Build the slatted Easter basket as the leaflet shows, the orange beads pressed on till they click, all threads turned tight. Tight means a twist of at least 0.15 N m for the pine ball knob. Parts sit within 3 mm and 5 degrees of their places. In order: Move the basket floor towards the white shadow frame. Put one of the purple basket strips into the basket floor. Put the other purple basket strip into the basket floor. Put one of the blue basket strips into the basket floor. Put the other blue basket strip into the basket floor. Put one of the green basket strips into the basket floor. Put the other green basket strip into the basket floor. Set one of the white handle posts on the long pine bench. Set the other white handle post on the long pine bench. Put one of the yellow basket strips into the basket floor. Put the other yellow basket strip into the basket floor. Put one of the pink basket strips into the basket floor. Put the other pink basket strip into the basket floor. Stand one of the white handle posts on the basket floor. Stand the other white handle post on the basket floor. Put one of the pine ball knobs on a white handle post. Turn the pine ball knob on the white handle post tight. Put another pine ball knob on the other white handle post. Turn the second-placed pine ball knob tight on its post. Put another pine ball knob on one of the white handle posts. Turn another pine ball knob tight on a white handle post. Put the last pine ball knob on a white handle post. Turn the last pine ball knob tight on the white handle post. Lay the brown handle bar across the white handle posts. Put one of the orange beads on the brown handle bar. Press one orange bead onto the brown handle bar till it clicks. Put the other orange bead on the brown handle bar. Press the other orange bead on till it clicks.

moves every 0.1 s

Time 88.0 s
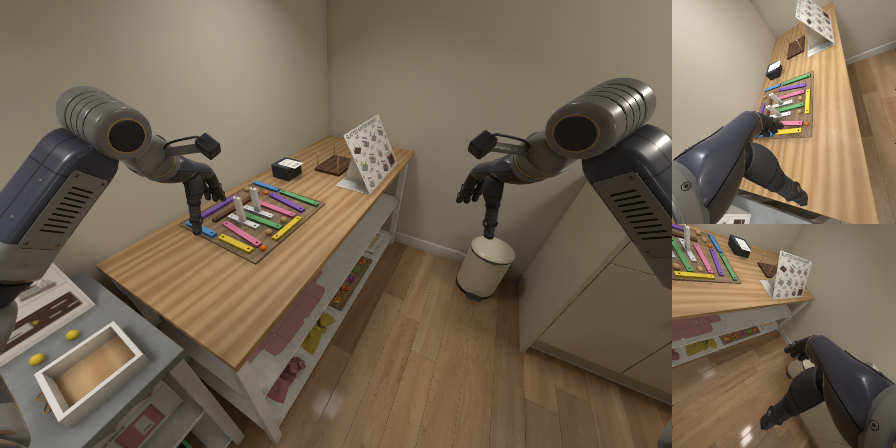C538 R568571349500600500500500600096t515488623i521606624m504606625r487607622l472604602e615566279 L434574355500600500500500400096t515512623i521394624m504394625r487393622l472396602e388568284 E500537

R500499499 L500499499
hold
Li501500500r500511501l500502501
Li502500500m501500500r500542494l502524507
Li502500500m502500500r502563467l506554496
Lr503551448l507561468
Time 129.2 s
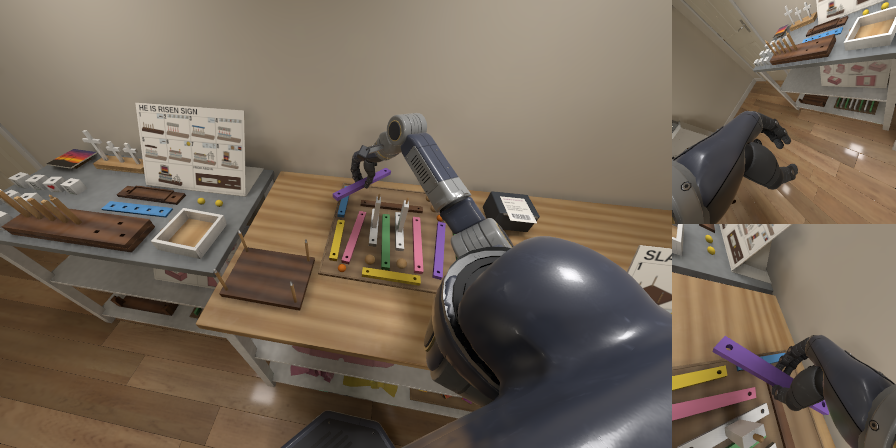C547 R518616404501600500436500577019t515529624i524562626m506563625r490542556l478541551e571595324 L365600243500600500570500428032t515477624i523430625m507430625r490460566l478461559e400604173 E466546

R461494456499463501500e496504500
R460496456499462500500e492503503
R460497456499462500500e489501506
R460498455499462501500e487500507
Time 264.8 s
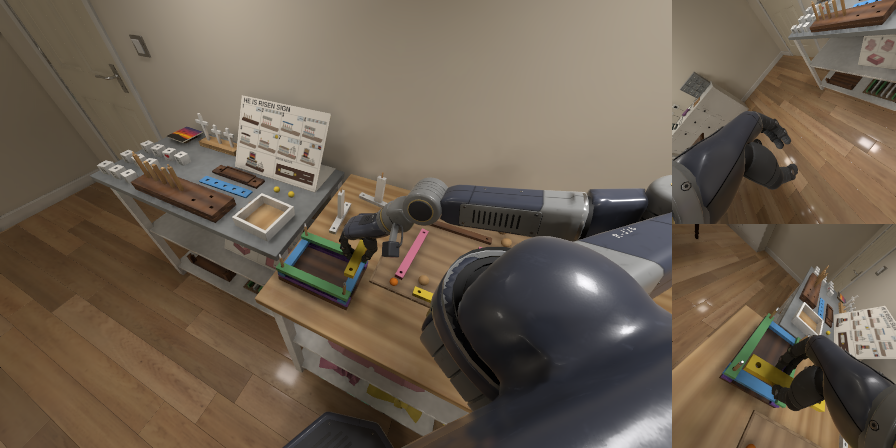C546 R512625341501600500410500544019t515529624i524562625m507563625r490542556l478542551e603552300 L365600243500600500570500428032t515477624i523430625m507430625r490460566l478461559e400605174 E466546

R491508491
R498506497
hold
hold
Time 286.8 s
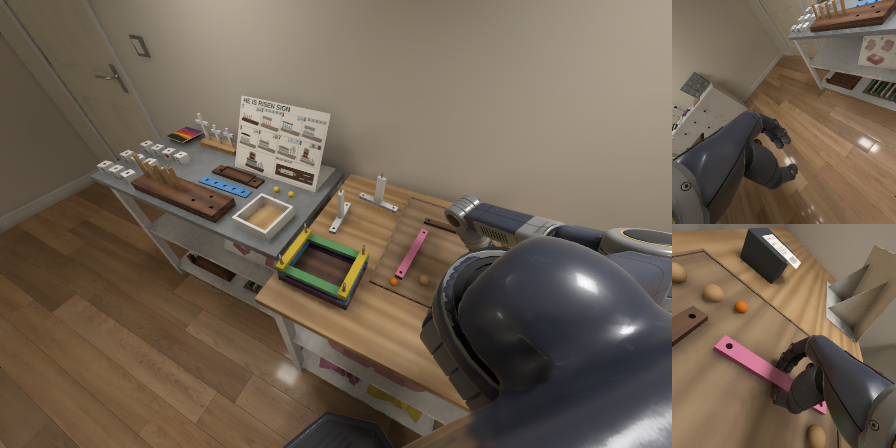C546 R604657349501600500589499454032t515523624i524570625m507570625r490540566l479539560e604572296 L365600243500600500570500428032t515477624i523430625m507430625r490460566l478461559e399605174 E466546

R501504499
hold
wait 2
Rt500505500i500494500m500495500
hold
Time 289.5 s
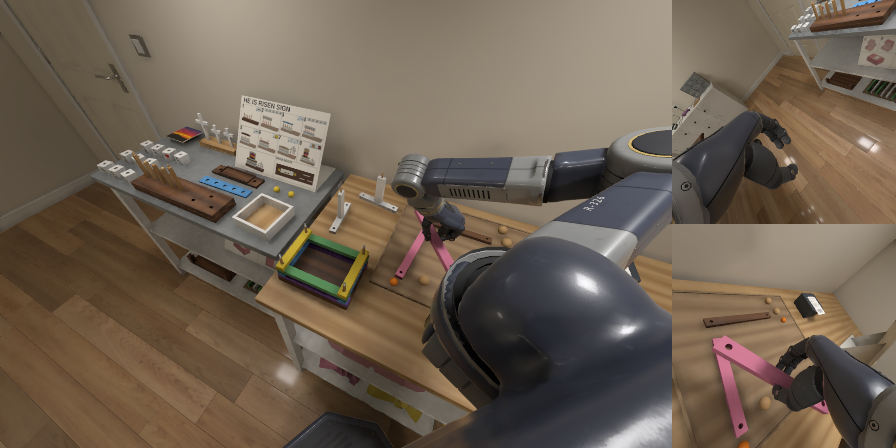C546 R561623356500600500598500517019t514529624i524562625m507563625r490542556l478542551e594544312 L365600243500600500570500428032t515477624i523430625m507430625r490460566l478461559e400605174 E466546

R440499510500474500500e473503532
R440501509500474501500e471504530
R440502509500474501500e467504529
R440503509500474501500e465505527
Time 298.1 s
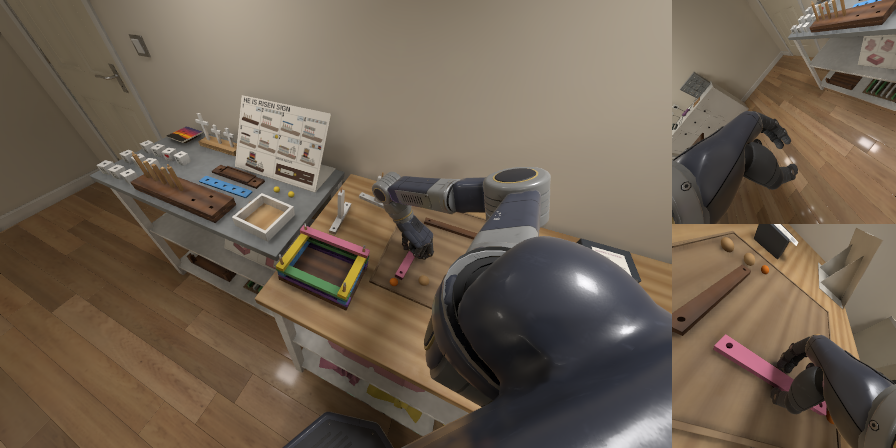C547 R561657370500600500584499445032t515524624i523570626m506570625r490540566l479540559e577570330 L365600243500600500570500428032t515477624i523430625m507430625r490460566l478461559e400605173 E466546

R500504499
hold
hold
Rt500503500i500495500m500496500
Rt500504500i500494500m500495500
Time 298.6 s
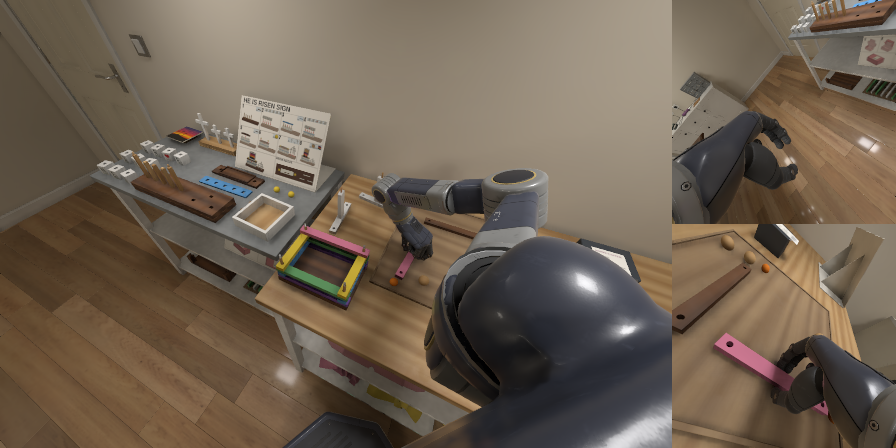C547 R561657370501600500584499445029t515525624i524568626m506568625r490540566l479540559e576571330 L365600243500600500570500428032t515477624i523430625m507430625r490460566l478461559e400605173 E466546

Ri500494500m500495500
Rt500503500i500494500m500495500
Rt500503500i500494499m500495500
Rt500499500i500498499m500495500
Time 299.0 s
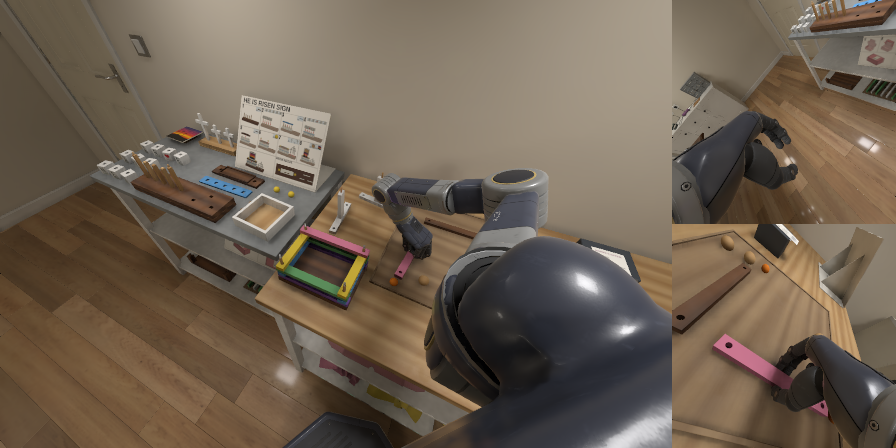C547 R561657370500600500584500445021t515527624i524563626m506563626r490540566l479540559e576571330 L365600243500600500570500428032t515477624i523430625m507430625r490460566l478461559e400605173 E466546

Rt500505499i500497499m500499499
Rt501514496i499494498m500496497r500500498l500500498
R501500499t502522493i498490497m500493496r500500497
R501500499t502521493m500491496l501500497
R501499499i498489497r500500497
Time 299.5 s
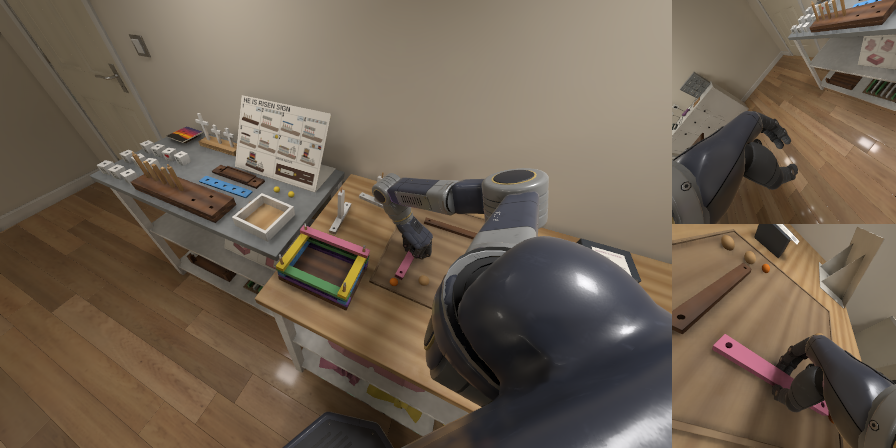C547 R561657370500600500584500445019t515529624i523562625m507563625r490540563l479540557e577571330 L365600243500600500570500428032t515477624i523430625m507430625r490460566l478461559e400605173 E466546

R500494499t502520494r500500497l501501498
R498487498500499500500l500500498e501490501
R493475496500495500500r500500497l500500498e502481501
R487463493500491500500e505476499
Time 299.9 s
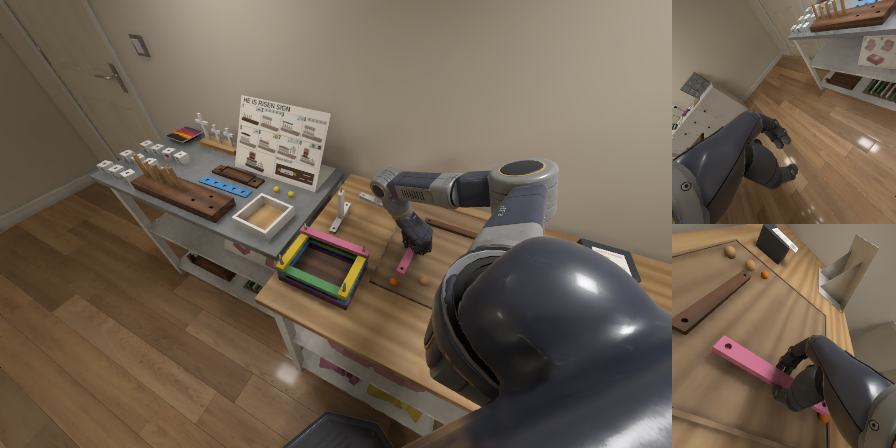C547 R558649369500600500586500450019t515529624i523562626m507563625r490540560l479540554e577566330 L365600243500600500570500428032t515477624i523430625m507430625r490460566l478461559e400605173 E466546

R480455491500488500500r500501497l500501498e503472499
R475453488500485500500e499469500
R470455487500481500500e493464502
R467462486499479500500t503520494r500501498l500501498e487463503
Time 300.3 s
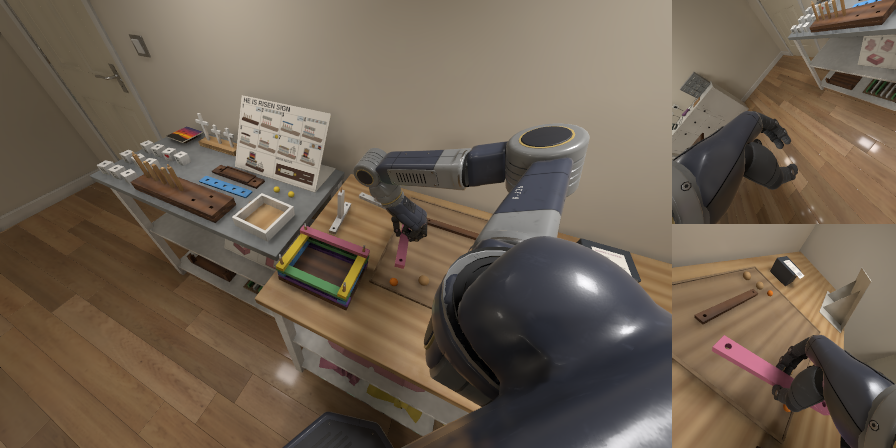C547 R547630364501600500596500473019t515529624i523562626m507563625r490541557l478541552e577552330 L365600243500600500570500428032t515477624i523430625m507430625r490460566l478461559e400605173 E466546

R461472483499475500500e485476505
R455483480499471500500e485494508
R451491479500469501500r500502499e479504512
R448496479500467501500e473503514
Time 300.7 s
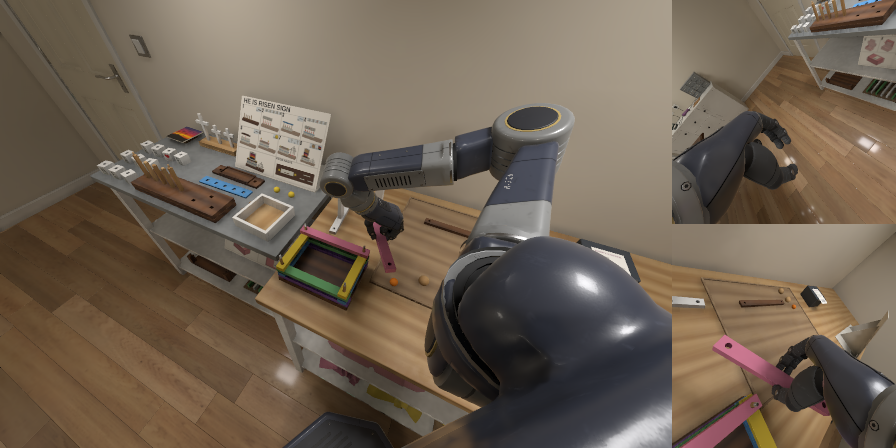C547 R526623356500600500598500518019t515529624i523563626m507563625r490543556l478542551e570547333 L365600243500600500570500428032t515477624i523430625m507430625r490460566l478461559e400605173 E466546

R448500478500466500500e468498514
R448502477500467500500e461493513
R448502477500467500500e458489511
R448502478500467501500e458492508
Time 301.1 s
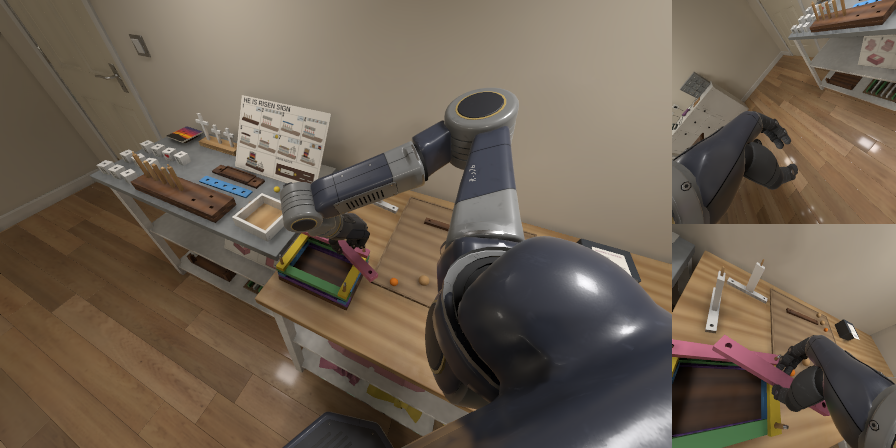C547 R503624346501600500577499564019t515529624i523563626m507563625r490543555l478542551e554544339 L365600243500600500570500428032t515477624i523430625m507430625r490460566l478461559e400605173 E466546

R450503478499468501500e461498506
R455503480499471500500e464501504
R467505485500478500500
R479507491500486501500
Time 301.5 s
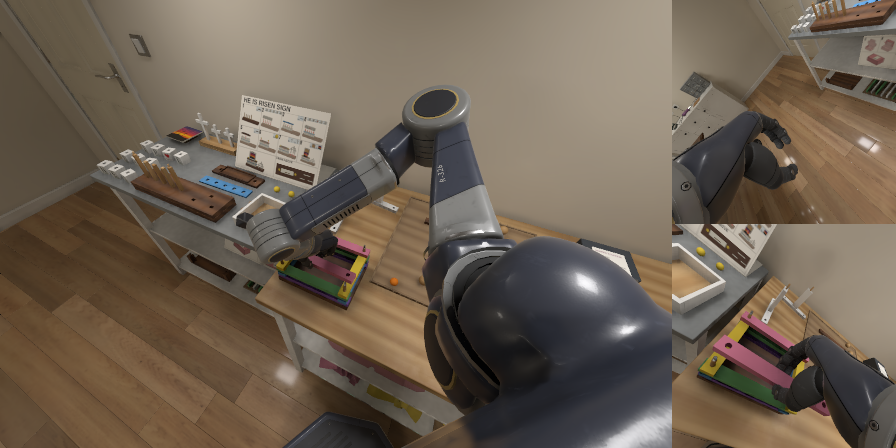C546 R485626339501600500547499588019t515529624i523563626m507563625r490543555l478542551e538543341 L365600243500600500570500428032t515477624i523430625m507430625r490460566l478461559e400605173 E466546

R491507496500493501500
R499506499
R501503499500500501500
hold
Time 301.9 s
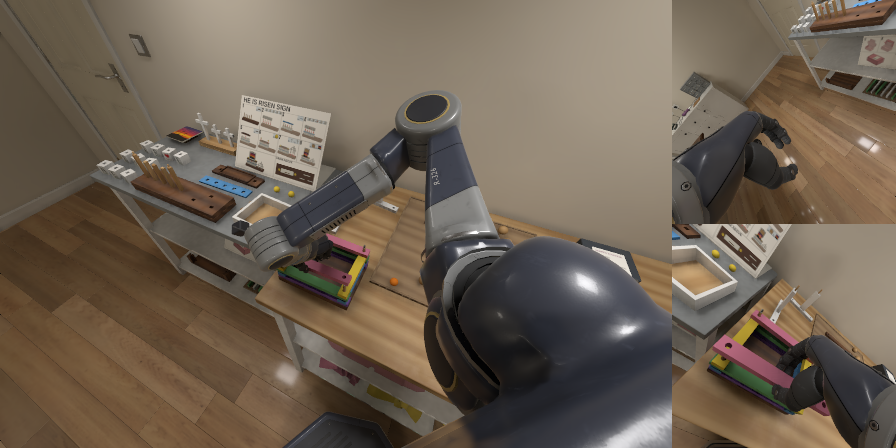C547 R483628338500600500543500590019t515529624i523563626m507563625r490543555l478542551e536545341 L365600243500600500570500428032t515477624i523430625m507430625r490460566l478461559e400605173 E466546

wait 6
R502500500
hold
R502500500
hold
hold
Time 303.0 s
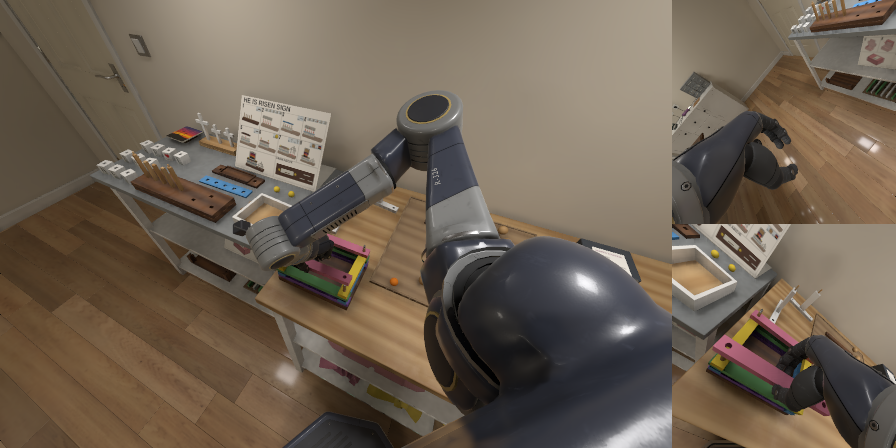C547 R484628338500600500543500590019t515529624i523563626m507563625r490543555l478542551e537545341 L365600243500600500570500428032t515477624i523430625m507430625r490460566l478461559e400605173 E466546

hold
R502502500501500501500
R502505500502500502500
R502507499502500502500
R502508499502500501500
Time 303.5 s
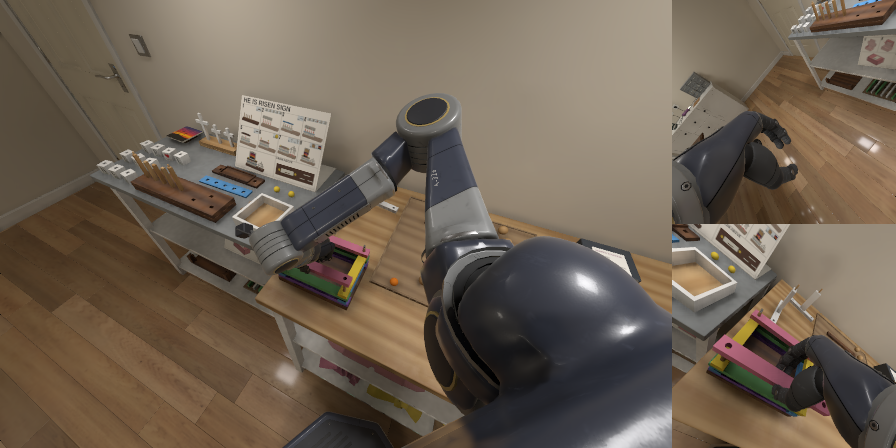C546 R484630339498600502544499590019t515529624i523563626m507563625r490543555l478542551e537547341 L365600243500600500570500428032t515477624i523430625m507430625r490460566l478461559e400605173 E466546

R502507499
R501504500
R501502500
hold
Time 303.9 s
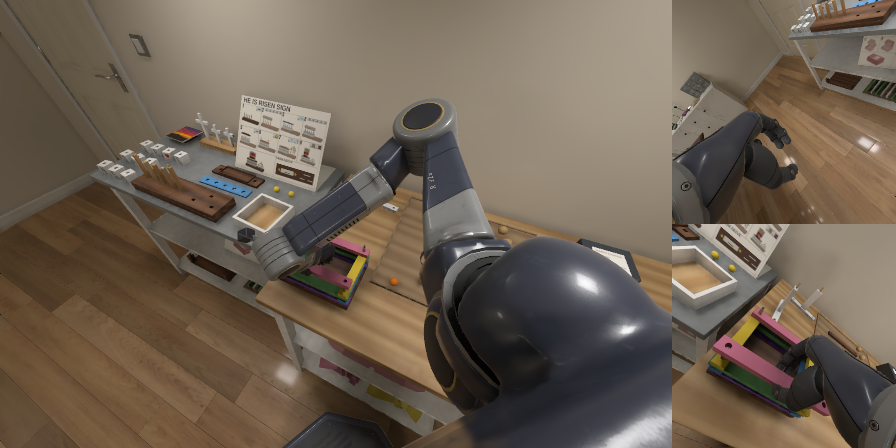C547 R484633339498600503543498590019t515529624i523563626m507563625r490543555l478542551e536548342 L365600243500600500570500428032t515477624i523430625m507430625r490460566l478461559e400605173 E466546

hold
hold
R501501499t503527490i498485494m499488495
R501504499t503529489i498484494m499487495e499500501
R501509500500500501500t503530488i498483494m499486494e496503500
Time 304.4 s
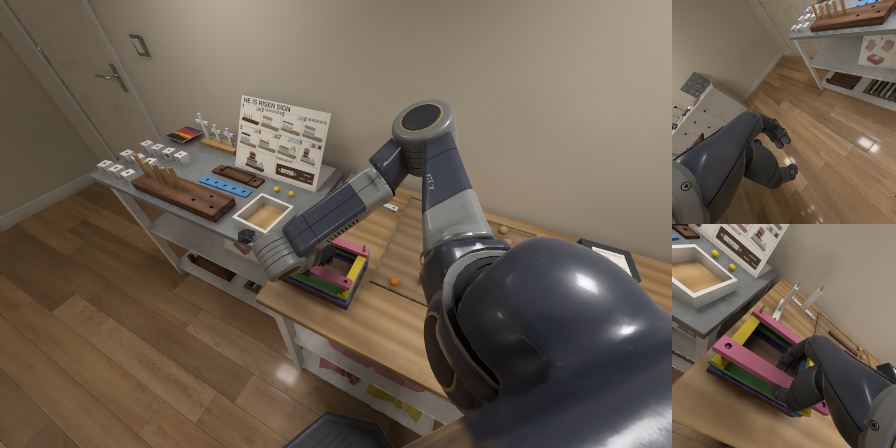C547 R484634338498600503543498590018t515529624i523562625m507562625r490543555l478542551e536549342 L365600243500600500570500428032t515477624i523430625m507430625r490460566l478461559e400605173 E466546

R501513500t504530488
R501514500
R501512500
R501508499
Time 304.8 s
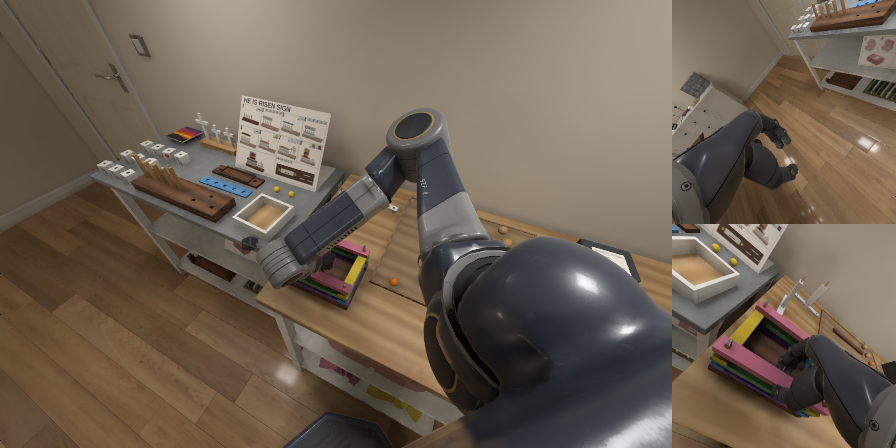C547 R484640339497600503544498590018t515529624i524562626m507562625r490543555l478542551e535553342 L365600243500600500570500428032t515477624i523430625m507430625r490460566l478461559e400605173 E466546

R501504499
hold
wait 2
Rt504535485i497481493m498484493
Rt505536484i496480492m498483492e506512501
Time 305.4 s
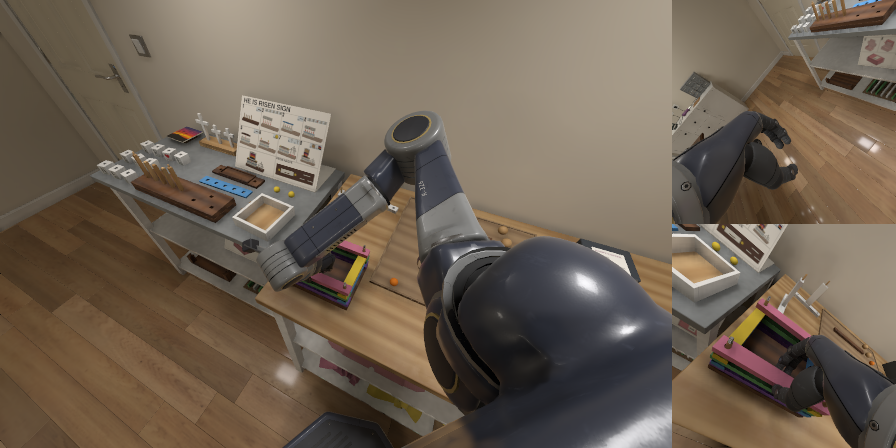C546 R484641339497600503544498590018t515529624i525562626m506562625r490543555l478542551e534553342 L365600243500600500570500428032t515477624i523430625m507430625r490460566l478461559e400605173 E466546

Re512520502
Rt503525491i498487495m500489495e510519501
Rt501506498i501497499m501497499
Rt501499500i501501500m501501500
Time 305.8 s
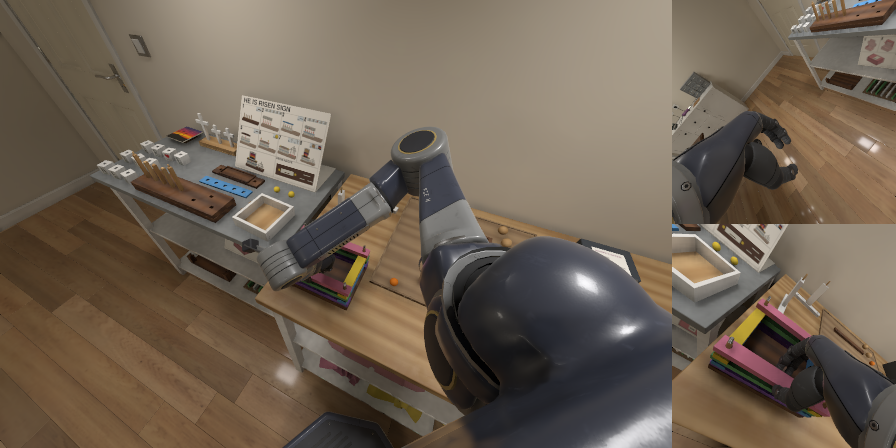C546 R484640339497600503543498590019t515529624i524562626m505562625r490543555l478542551e538560343 L365600243500600500570500428032t515477624i523430625m507430625r490460566l478461559e400605173 E466546

Rt500498500i501502500m501503500
Rt500497500i501503500m500504500
Rt500496500i500507500m500505500r500499501l500500501
Rt500494500i499508500m500506500r500498504l500499504
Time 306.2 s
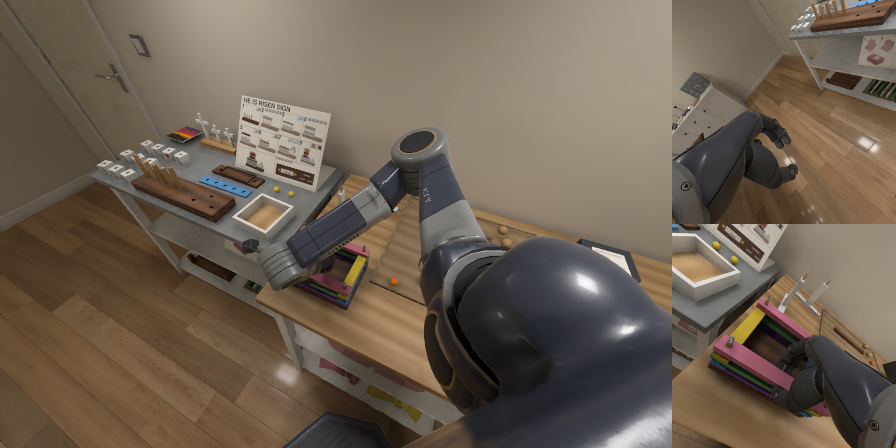C547 R484641338497600503543498590027t515525624i525566626m505567625r490543556l478542551e538560343 L365600243500600500570500428032t515477624i523430625m507430625r490460566l478461559e400605173 E466546

Rt500497500i499505499l501497504
Rm501503500r500498506l500499504
Rr500500504
Rr500500503l500500502
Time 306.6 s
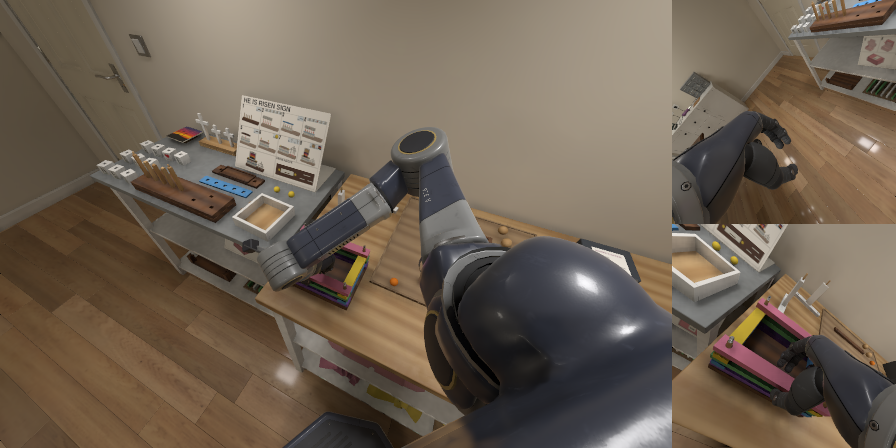C546 R484641338497600503543498590035t515522624i524571625m506571625r490541562l478540556e538560343 L365600243500600500570500428032t515477624i523430625m507430625r490460566l478461559e400605173 E466546

Rr500500502
R501498500r500500502l501500502
R501493500
R502487500500499500500r500500502l500500502
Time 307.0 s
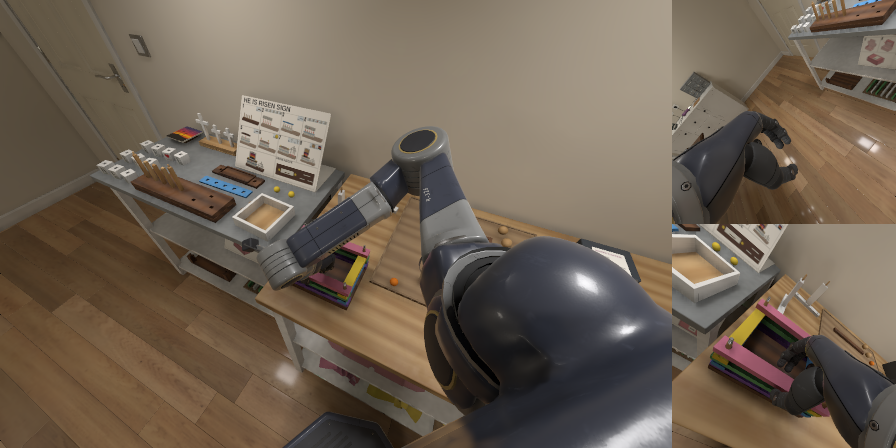C547 R484639339497600503544498590035t515522624i524571625m506572625r490541564l479540558e538559343 L365600243500600500570500428032t515477624i523430625m507430625r490460566l478461559e400605173 E466546

R502480503500498500500
R503476509499494500500
R507479522499486500500
R511484534500477500500l501500501
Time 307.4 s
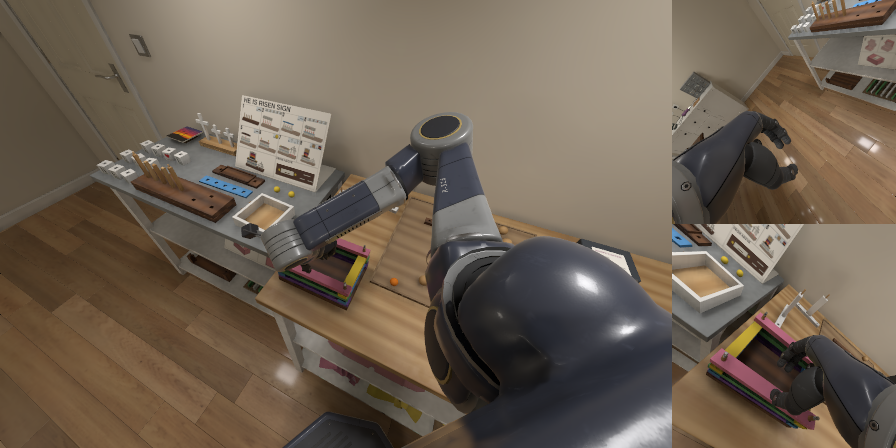C546 R486631344497600502533499594035t515522624i524571625m506572625r490541566l478540559e547552342 L365600243500600500570500428032t515477624i523430625m507430625r490460566l478461559e400605173 E466546

R514489546500470499500
R516493552500466499500e559488479
R516495554500465500500e556501477
R515495552500466500500
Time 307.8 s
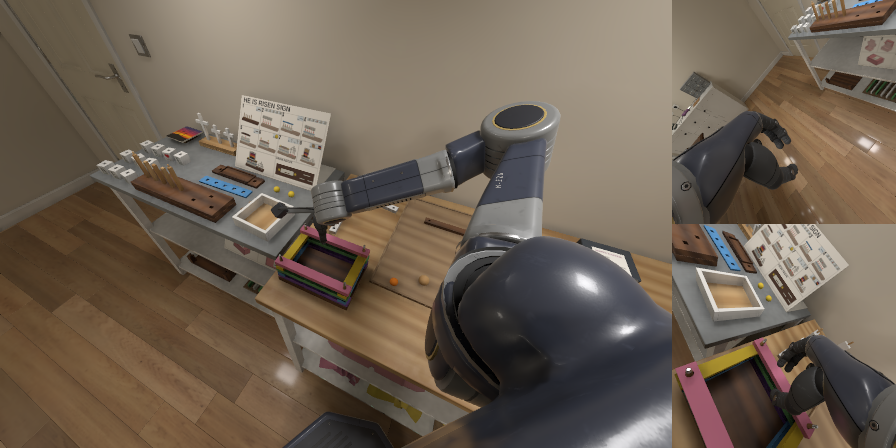C547 R491627365498600500485500599035t515522624i524571625m506572625r490541566l479540560e570547333 L365600243500600500570500428032t515477624i523430625m507430625r490460566l478461559e400605173 E466546

R514495545500470500500
R512495538501475500500
R510495535501477501500
R509496534501479501500
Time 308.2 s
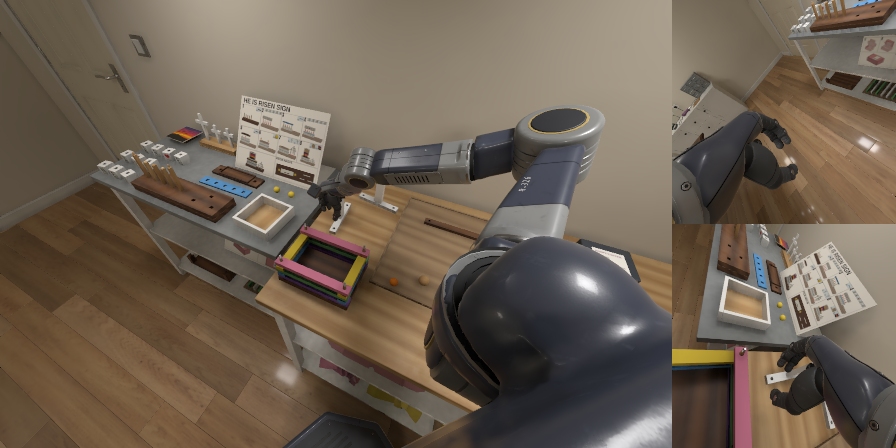C547 R496626383499600499447501585035t515522624i524571625m506572625r490541566l479540560e577546329 L365600243500600500570500428032t515477624i523430625m507430625r490460566l478461559e400605173 E466546

R509496533501480500500
R509496531501479500500
R509496533501477500500e496546506 Le499500501
R511497536501475499500e483551511
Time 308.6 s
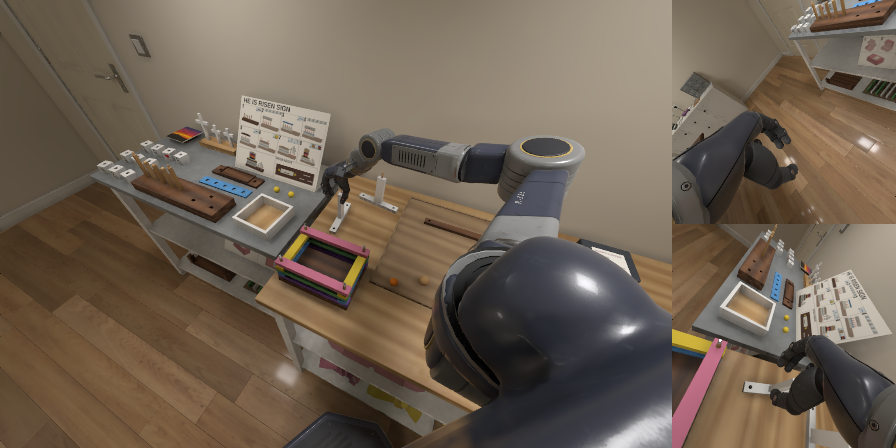C547 R500624396499600500426500567035t515522624i524571625m506572625r490541566l479540560e577559330 L365600243500600500570500428032t515477624i523430625m507430625r490460566l478461559e400605173 E466546

R511500535501476499500e472537514
R508504527501481499500
R506506517501487500500
R504505508501494500500
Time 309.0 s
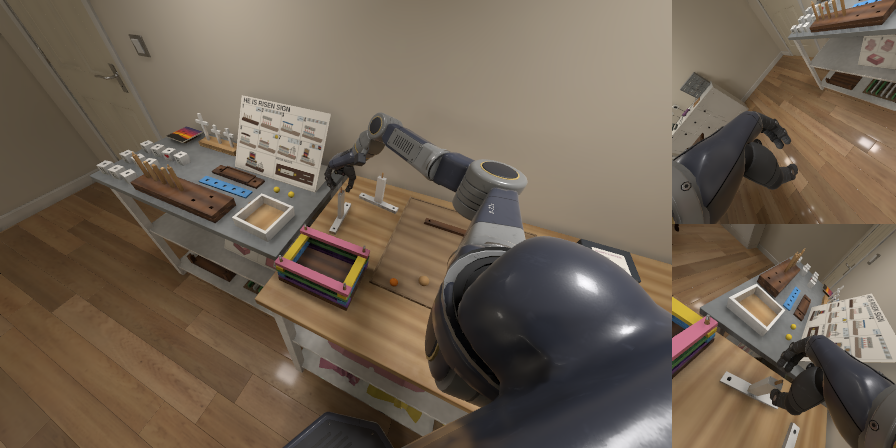C547 R503625410500600500409500541035t515522624i524571625m506572625r490541566l479540560e566571335 L365600243500600500570500428032t515477624i523430625m507430625r490460566l478461559e400605173 E466546

R502504501
hold
hold
hold
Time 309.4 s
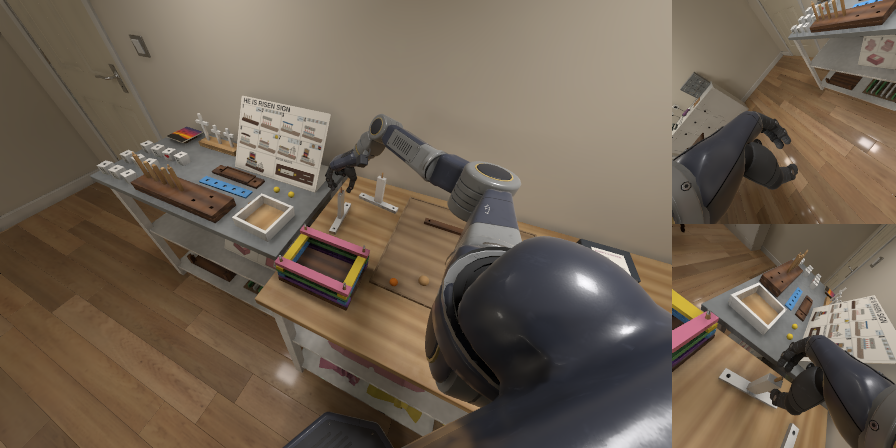C547 R504627411500600500408500538035t515522624i524571625m506572625r490541566l479540560e565571336 L365600243500600500570500428032t515477624i523430625m507430625r490460566l478461559e400605173 E466546

R500499500
hold
hold
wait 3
R500499498
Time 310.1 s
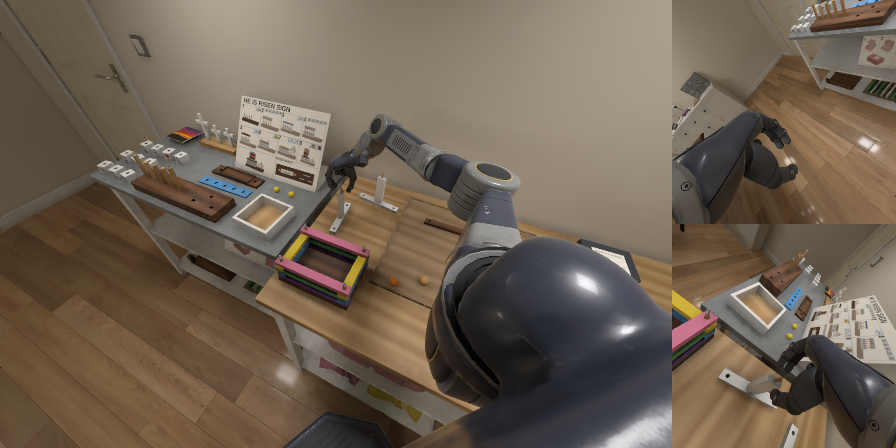C547 R504627411500600500408500538035t515522624i524571625m506572625r490541566l479540560e565571336 L365600243500600500570500428032t515477624i523430625m507430625r490460566l478461559e400605173 E466546

hold
hold
R500504499500499500500
R500510498
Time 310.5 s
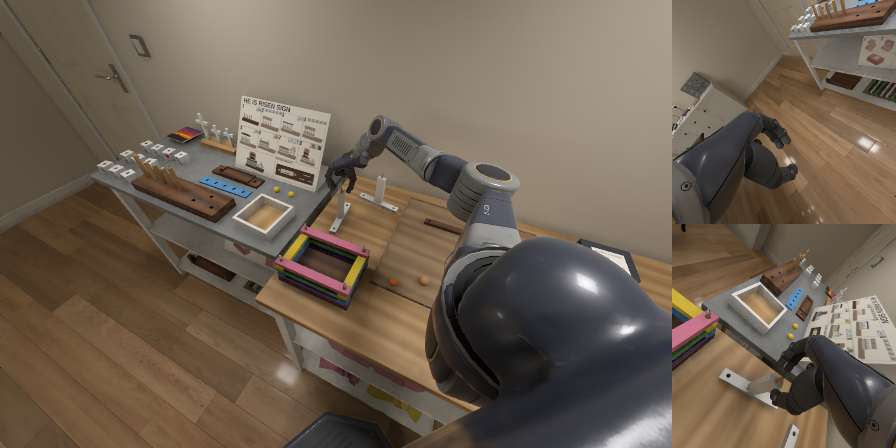C547 R504628411500600500407500537035t515522624i524571625m506572625r490541566l479540560e565572336 L365600243500600500570500428032t515477624i523430625m507430625r490460566l478461559e400605173 E466546

R500516497
R501519497
R501517498
R500512498
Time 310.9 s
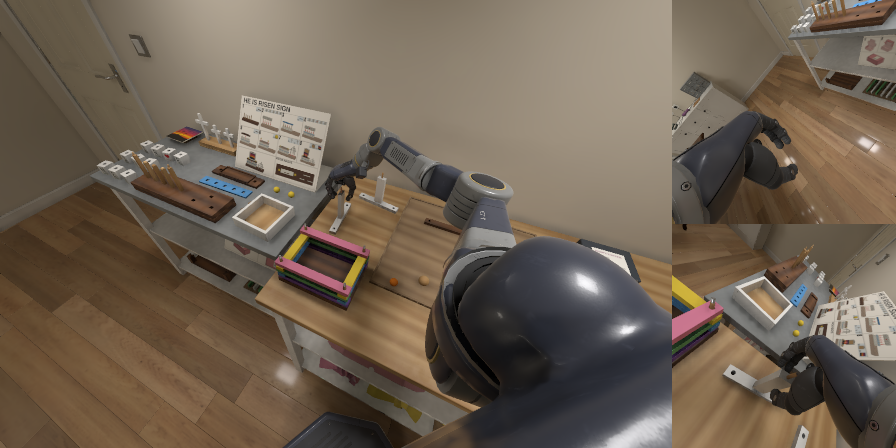C547 R504636410500600500407500537035t515522624i524571625m506572625r490541566l479540560e564576335 L365600243500600500570500428032t515477624i523430625m507430625r490460566l478461559e400605173 E466546

R500508499
R500505499
hold
R500500499
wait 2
